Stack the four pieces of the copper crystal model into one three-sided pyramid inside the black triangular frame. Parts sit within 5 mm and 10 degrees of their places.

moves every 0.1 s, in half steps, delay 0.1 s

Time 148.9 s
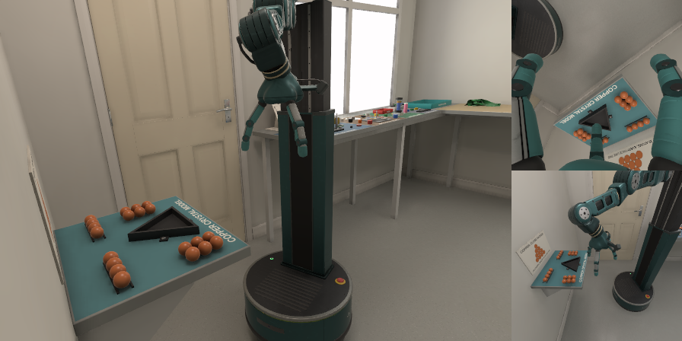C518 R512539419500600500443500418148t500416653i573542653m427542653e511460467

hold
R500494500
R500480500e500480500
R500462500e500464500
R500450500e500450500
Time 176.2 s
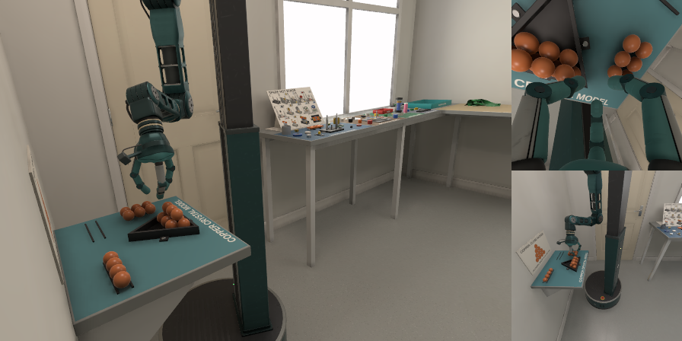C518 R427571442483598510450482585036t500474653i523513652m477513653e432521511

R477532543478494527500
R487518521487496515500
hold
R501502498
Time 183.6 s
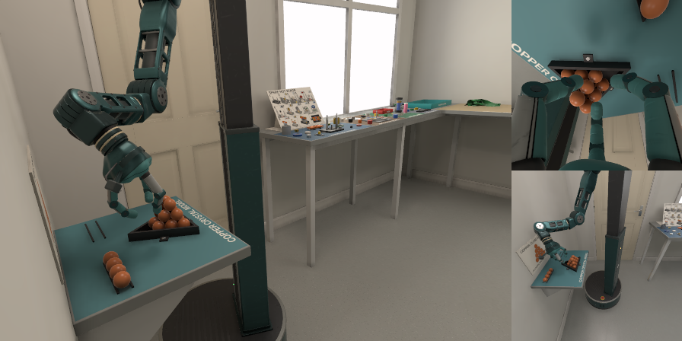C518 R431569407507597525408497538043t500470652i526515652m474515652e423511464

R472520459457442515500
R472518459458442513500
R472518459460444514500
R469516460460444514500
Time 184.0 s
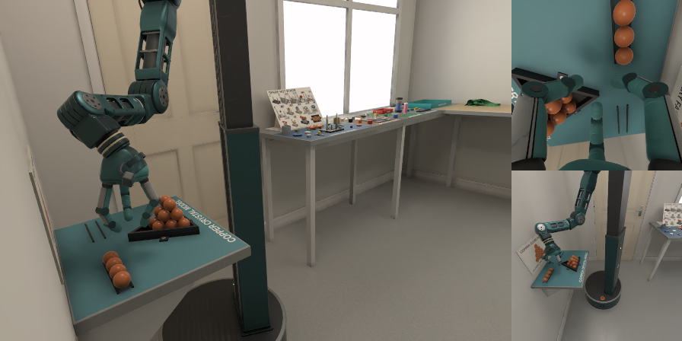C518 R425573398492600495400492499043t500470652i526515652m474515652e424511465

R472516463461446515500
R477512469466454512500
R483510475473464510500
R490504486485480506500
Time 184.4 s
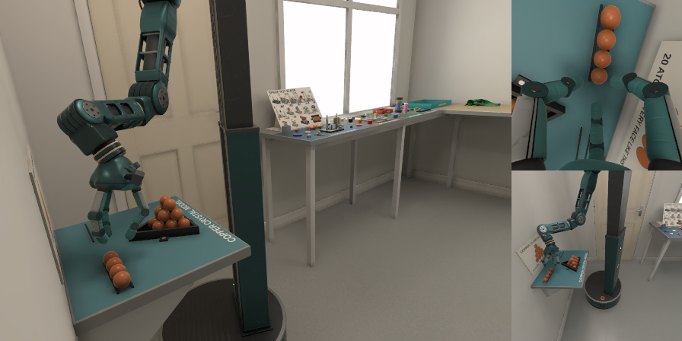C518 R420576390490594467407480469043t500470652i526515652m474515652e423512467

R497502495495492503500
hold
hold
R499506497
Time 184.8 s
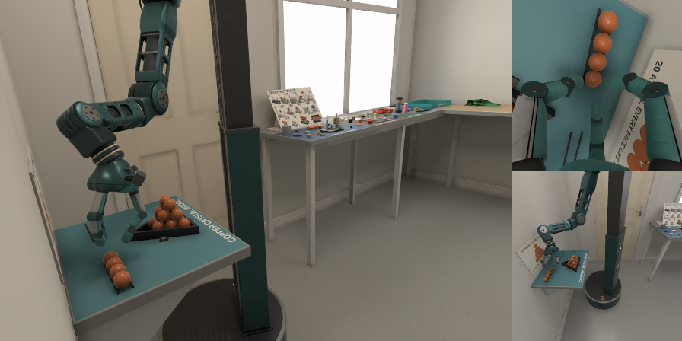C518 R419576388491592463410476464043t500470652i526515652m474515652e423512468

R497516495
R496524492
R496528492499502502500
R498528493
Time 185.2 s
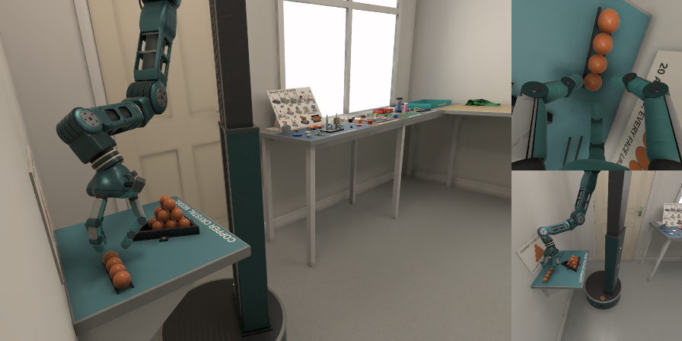C518 R419580387491592463410476464043t500470652i526515652m474515652e423512466

R500524494
R497518495
R497514495t500502500i498499500m501499500
R499510497t500504500i496498500m503498500
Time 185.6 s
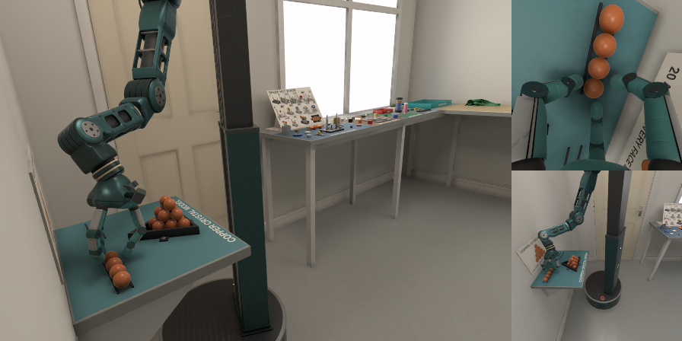C518 R418584386490592463410476465043t500470652i526515652m474515652e422510464

R501506498t500504500
R500502500t500504500i496498500m503498500
Rt500504500i496498500m503498500
Rt500504500i496498500m503498500
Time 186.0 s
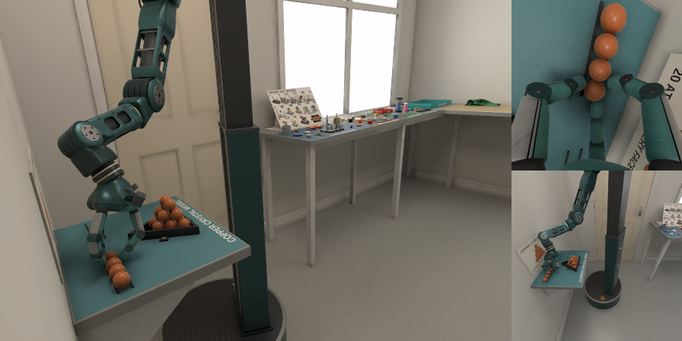C518 R418585386490592463410476465035t500475652i522513652m477513652e422510463

Rt500504500i496498500m503498500
Rt500499500i496498500m503498500
Ri496498500m503498500
Ri499500500m501500500
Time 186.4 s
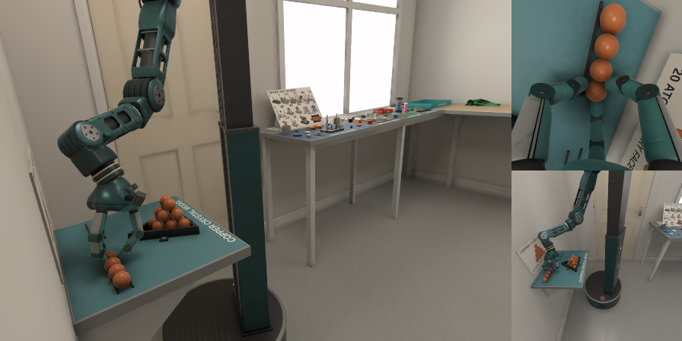C518 R418585386490592462410476465028t500477652i518511653m480511652e422510463

Rt500506498i495497497m505497498
Rt500511496i489494494m510494495
Rt500514495i485491492m514492493
Rm514492493
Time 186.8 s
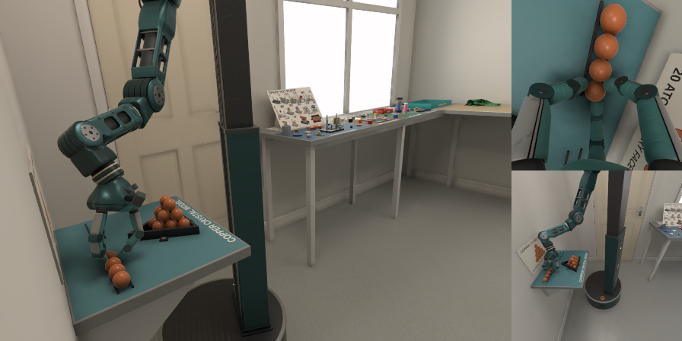C518 R418585386490592463410476465025t500478652i516509652m482511652e422510463

hold
R500498500i487493493
R500486500
R501474503503502499500
R504462508506510496500
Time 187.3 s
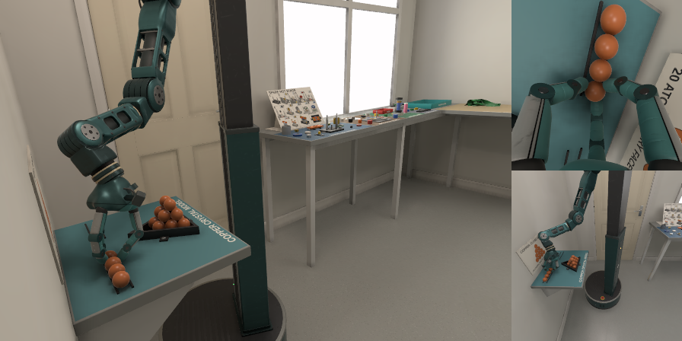C518 R418585386490592463410476465025t500478652i516509652m482510652e422510463

R508458513511520493500
R513460525520536490500
R518466535530548485500
R522470541535558482500
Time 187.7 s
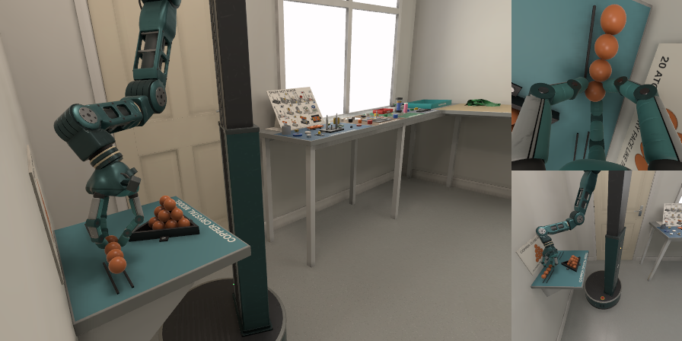C518 R419577389489595471405482476025t500478652i516509652m482510652e423511465

R523472544536562480500
R522472547536562480500
R521470549538562481500
R522470547538562481500
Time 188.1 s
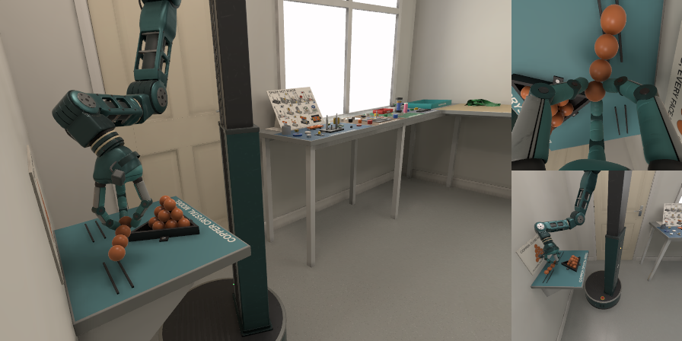C518 R424571398496600499401496515025t500478652i516509652m482510652e423511466

R522470547538562481500
R522472547540562482500
R522470547540562482500
R522470547540560482500i487494494
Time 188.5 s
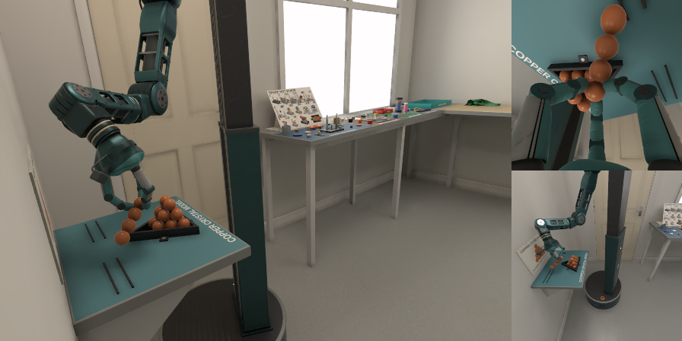C518 R429565409515596524416499555025t500478652i516509652m482510652e422513468

R522472547539560479500i487494494
R519478544536556480500i487494494m514493494
R516486539533550484500i487494493m514493493
R512498527525534489500i486494493m514493493
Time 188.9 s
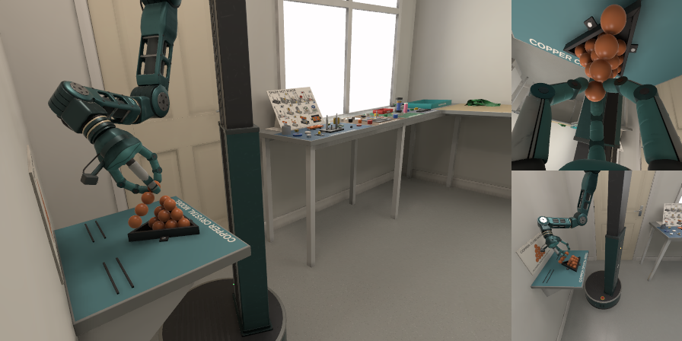C518 R434559418540584537445490583025t500478652i516509652m482510652e421515474

R508506515515520492500i486494493m514493493
R504508506508510496500i487494493m514493493
Ri487494493m514494493
Ri487494493m514494493
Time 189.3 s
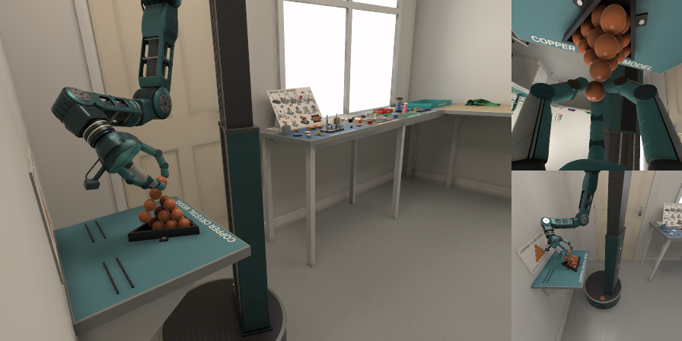C518 R437559422552576539460482590025t500478652i516509652m482510652e422516478

Rt500513495i487494494m514494494
Ri487494494m514494494
R499506502499498502500i487495494m514494494
R497514501i486495493m514494493
R497520501i486495493m514494493
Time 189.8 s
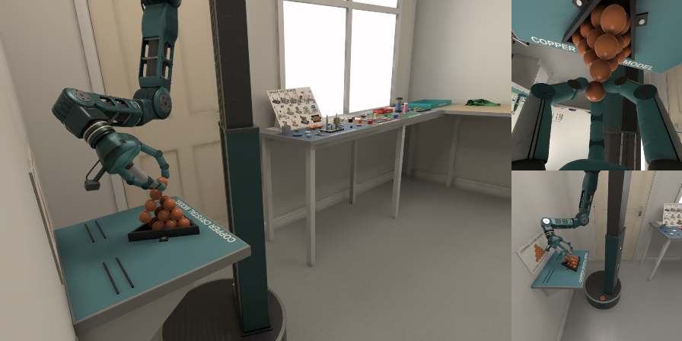C518 R437559422552576539460482590025t500478652i516509652m482510652e422516478

R497522501497500501500t500513494i486495493m514494493
R499522502i486495493m514494493
R499520502i486495494m514494493
R500516500i486495493m514494493
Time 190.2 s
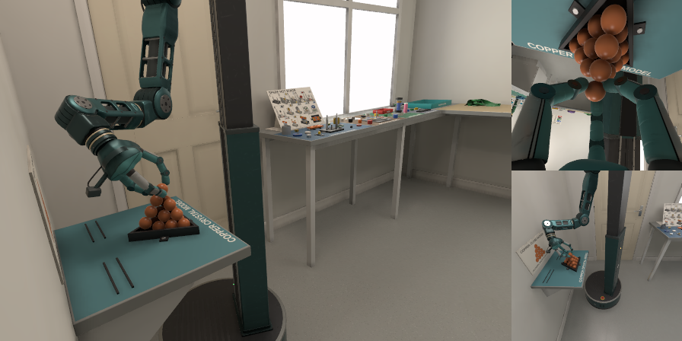C518 R436564423551577538459482590024t500478652i516509652m482510652e422517479

R500512500t500510496i490496495m511495495
Rt500503499i496499499m504498499
R500502500t500499500i501500500m499500500
Rt500499500m499501500
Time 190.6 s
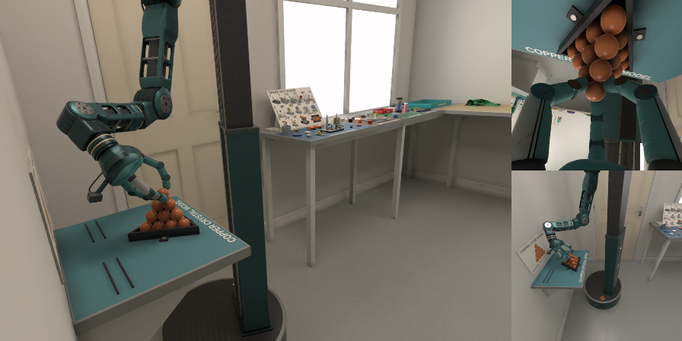C518 R436566423551577538459482590025t500478652i516509652m482511652e422517479

Rt500498500i502501500m498501500
Rt500498500m498501500
Rt500495500i506504500m495503500
Rt500495500i507504500m495503500
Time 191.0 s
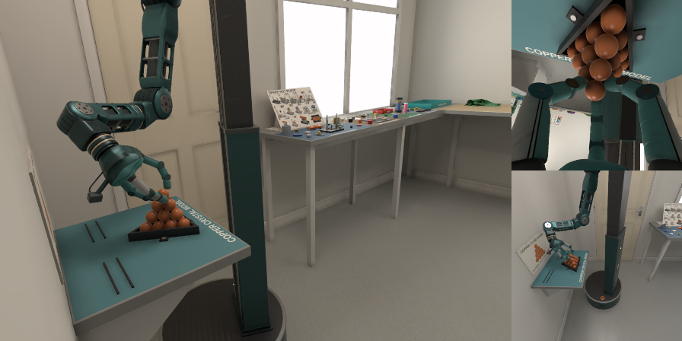C518 R436566423551577538459482590031t500475653i519511652m479512652e422517479

hold
Ri504502500
Rm499501500
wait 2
R495488496
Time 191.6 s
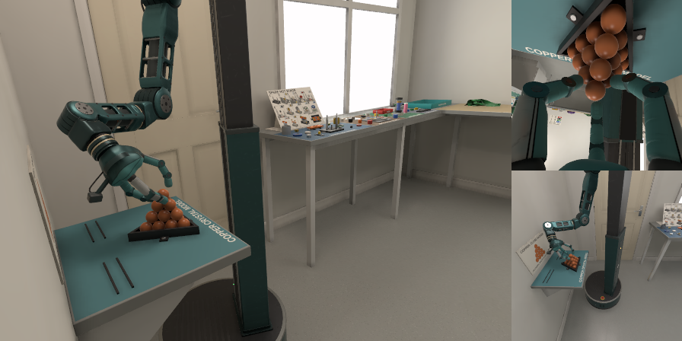C518 R436566423551577538459482590043t500470653i526515652m475515652e422517479

R488474492t500497499i502501500m497501500
R484460486497500503500t500492499i507504500m493504500
R485452489493500508500t500487500i512507500m488507500
R490444492486500516500t500483500i515509500m485509500
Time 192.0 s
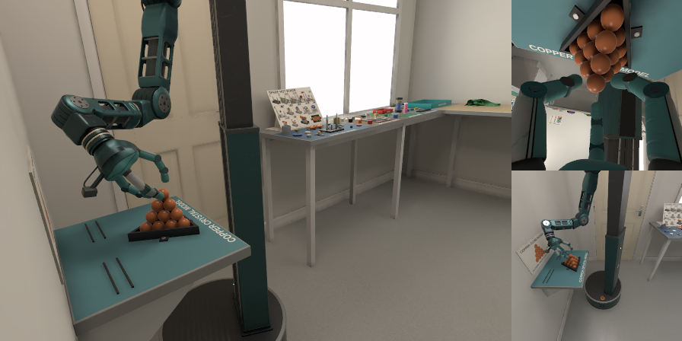C518 R434562421550578538460483590048t500467652i528516652m472516652e421516477

R496438499480500527500t500482500i516509500m484509500
R501430503473500535500t500482500i517510500m483510500
R505428504470500540500t500482500i517510500m483510500
R505434504473500537500t500482500i517510500m483510500
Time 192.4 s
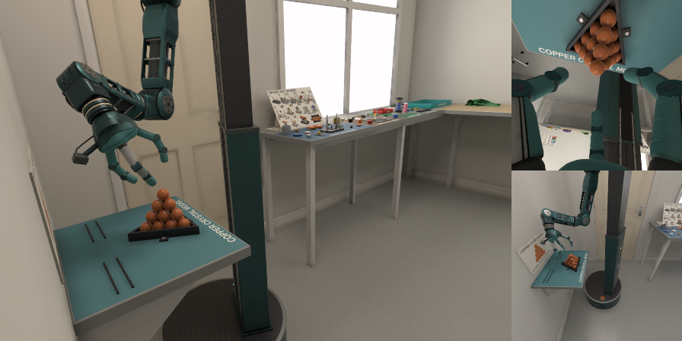C518 R432550420536590526462488592089t500446652i545526653m455526652e424518481

R504446501479500531500t500485500i516509500m484509500
R500468500488500517500t500481500i516509500m484509500
Rt500487500i512507499m488507499
hold
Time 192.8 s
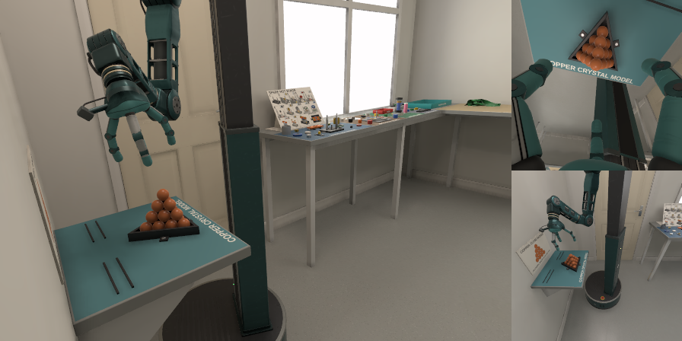C518 R433539420515598511464495593135t500425653i566538653m434538653e427519484

R500500500500500500500t500496500m497501500
Rt500498500
Rt500499500
hold
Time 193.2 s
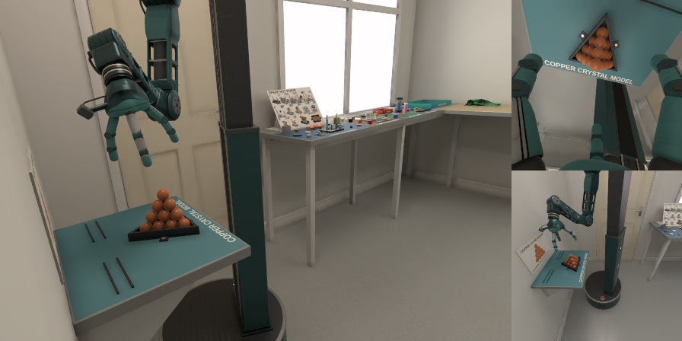C518 R432539420515598511464495593148t500415653i572542652m427542652e428519484

hold
hold
hold
hold
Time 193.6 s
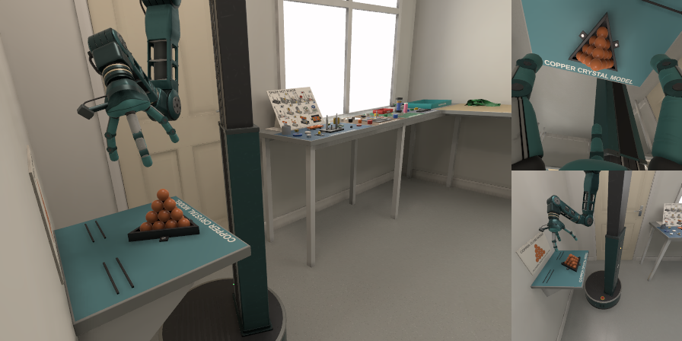C518 R433539420515598511464495593148t500415652i573542652m427542652e428519484

hold
hold
hold
hold
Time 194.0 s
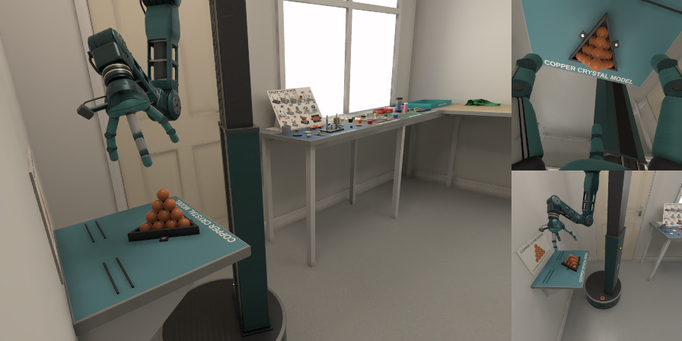C518 R433539420515598511464495593148t500415652i573542652m427542652e427519484

done
